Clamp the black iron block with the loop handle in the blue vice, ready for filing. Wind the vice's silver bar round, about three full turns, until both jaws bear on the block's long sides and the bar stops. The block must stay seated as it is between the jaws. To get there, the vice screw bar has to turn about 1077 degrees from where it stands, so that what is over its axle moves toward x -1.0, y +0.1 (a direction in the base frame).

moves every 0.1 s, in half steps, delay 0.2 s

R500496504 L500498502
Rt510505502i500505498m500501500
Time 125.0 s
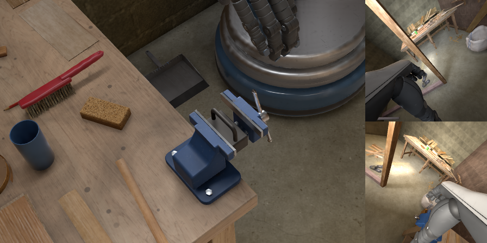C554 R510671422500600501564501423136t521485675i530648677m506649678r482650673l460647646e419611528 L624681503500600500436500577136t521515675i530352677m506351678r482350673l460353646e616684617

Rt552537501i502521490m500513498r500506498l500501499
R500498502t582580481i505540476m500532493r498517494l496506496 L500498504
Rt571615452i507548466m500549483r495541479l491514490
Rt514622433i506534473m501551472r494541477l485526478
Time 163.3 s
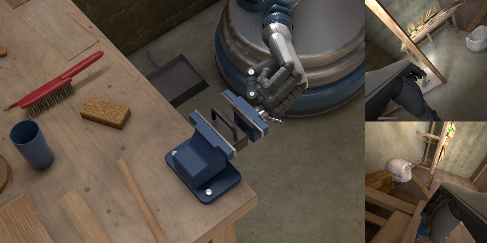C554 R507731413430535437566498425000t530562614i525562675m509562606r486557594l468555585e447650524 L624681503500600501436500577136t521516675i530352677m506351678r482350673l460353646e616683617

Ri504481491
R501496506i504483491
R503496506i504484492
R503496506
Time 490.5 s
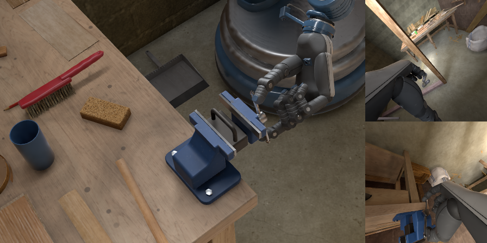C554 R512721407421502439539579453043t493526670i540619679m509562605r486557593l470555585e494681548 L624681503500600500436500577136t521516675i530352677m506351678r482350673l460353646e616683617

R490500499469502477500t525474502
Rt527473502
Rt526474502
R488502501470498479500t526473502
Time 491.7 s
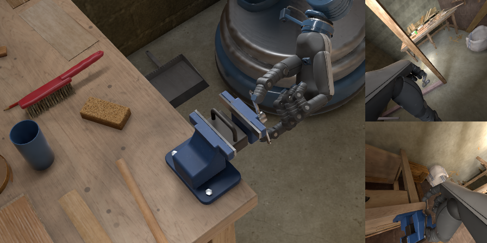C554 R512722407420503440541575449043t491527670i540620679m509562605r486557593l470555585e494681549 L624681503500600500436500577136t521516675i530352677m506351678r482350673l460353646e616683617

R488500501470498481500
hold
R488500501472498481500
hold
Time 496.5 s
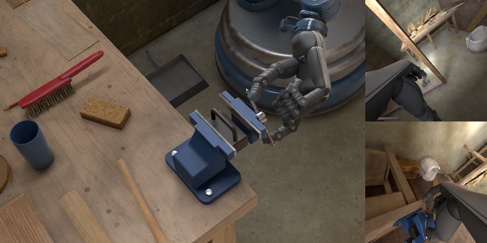C554 R511723407420504441550559436042t487527670i538619679m509562605r486557593l470555585e490680552 L624681503500600500436500577136t521516675i530352677m506351678r482350673l460353646e616683616

R490496499472496487500
hold
hold
R490496499473494489500
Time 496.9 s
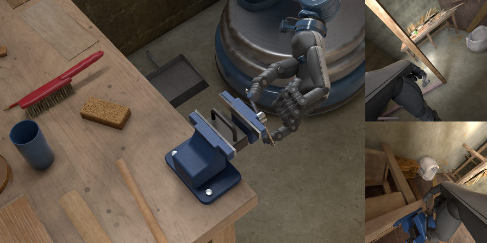C554 R511723407420504441551557435042t487528670i538620679m509562605r486557593l470555585e490681552 L624681503500600500436500577136t521516675i530352677m506351678r482350673l460353646e616683616

Rt529472503
hold
R490496499475496489500i461535487
hold
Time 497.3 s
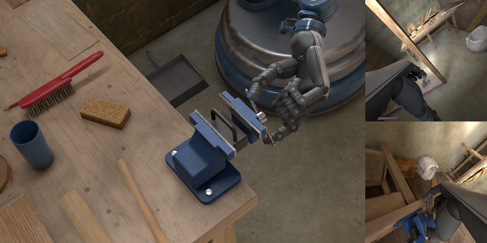C554 R511723407420504441551556435042t486528669i538619679m509562605r486557593l470555585e490681553 L624681503500600500436500577136t521516675i530352677m506351678r482350673l460353646e616683616

hold
R490494499475494491500
hold
R490494499475494489500i461535487
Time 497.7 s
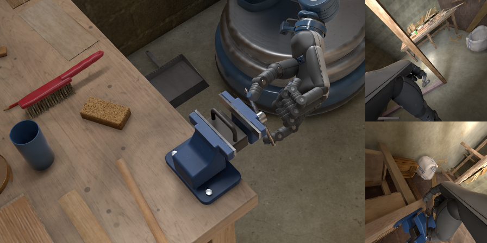C554 R511723407420504441551555434042t486527669i537620679m509562605r486557593l470555585e490681553 L624681503500600500436500577136t521516675i530352677m506351678r482350673l460353646e616683616

R490494499473496489500
hold
R490494499475496489500
hold
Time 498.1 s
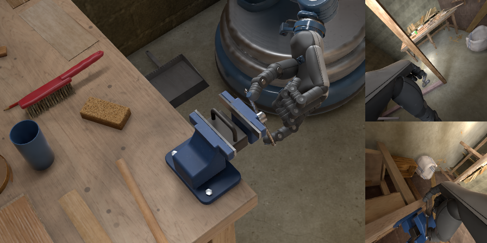C554 R511723407420504441552553433042t486528669i537620679m509562605r486557593l470555585e490681554 L624681503500600500436500577136t521516675i530352677m506351678r482350673l460353646e616683616

R490494499475494491500
hold
R490494499475494491500
hold
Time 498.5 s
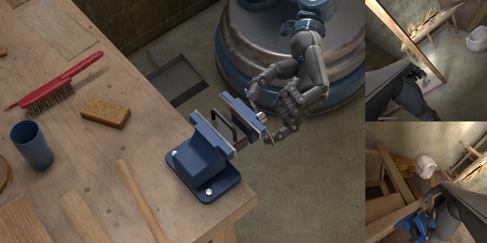C554 R511723407419504441552552433042t486528669i537620679m509562605r486557593l470555585e490681554 L624681503500600500436500577136t521516675i530352677m506351678r482350673l460353646e616683616

R488492499475494491500
R488492499475494491500
hold
R490492499475496491500
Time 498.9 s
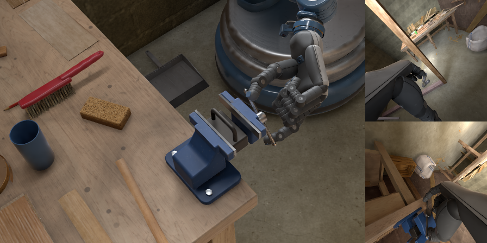C554 R511723407420504441553551432042t486528669i537620679m509562605r486557593l470555585e490681554 L624681503500600500436500577136t521516675i530352677m506351678r482350673l460353646e616683616

hold
R490492499475494491500
R488492499475494491500
hold
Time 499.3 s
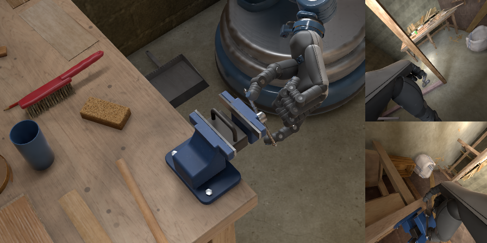C554 R511723407419505441553550431042t486528669i537620679m509562605r486557593l470555585e491681555 L624681503500600500436500577136t521516675i530352677m506351678r482350673l460353646e616683616

R488492499475494491500
hold
R488492499475494493500
R488492499475494493500
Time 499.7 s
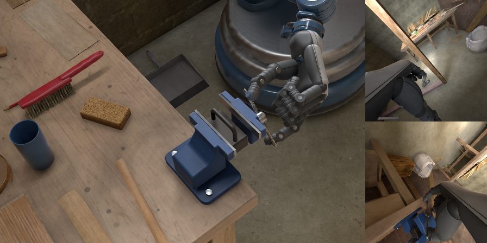C554 R511723407419505441554548431042t486528669i537620679m509562605r486557593l470555585e491681555 L624681503500600500436500577136t521516675i530352677m506351678r482350673l460353646e616683617

R488492499475494493500
R488492499475494493500
R488492499475494493500
R488492499475494493500
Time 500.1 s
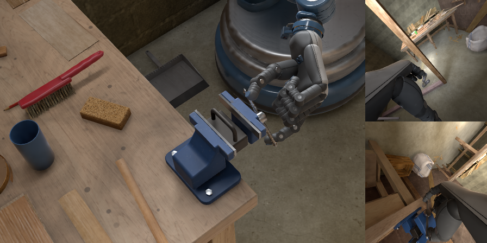C554 R511723407419505441554546430042t486528669i537620679m509562605r486557593l470555585e491681555 L624681503500600500436500577136t521516675i530352677m506351678r482350673l460353646e616683616

hold
R488492499475494495500
R488492499475492495500
R488492499475492495500
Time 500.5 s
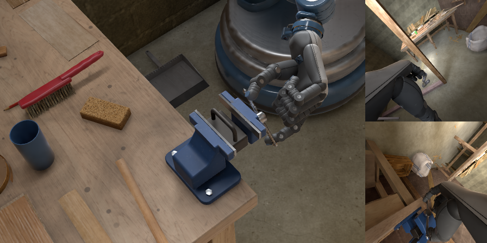C554 R511724407419505441554545429042t485528669i537620679m509562605r486557593l470555585e491681555 L624681503500600500436500577136t521516675i530352677m506351678r482350673l460353646e616683616

R488492499475494495500
R488492499475494495500
R488492499475494495500
hold
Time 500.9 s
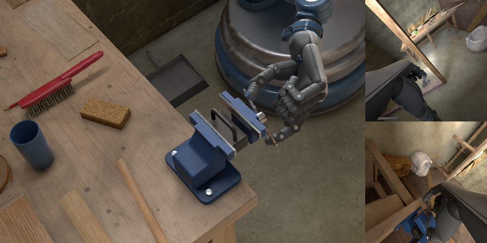C554 R511724407419505441555542428041t485528669i537620679m509562605r486557593l470555585e491681556 L624681503500600500436500577136t521516675i530352677m506351678r482350673l460353646e616683616

R488492499475494495500
hold
hold
R488492499477494496500
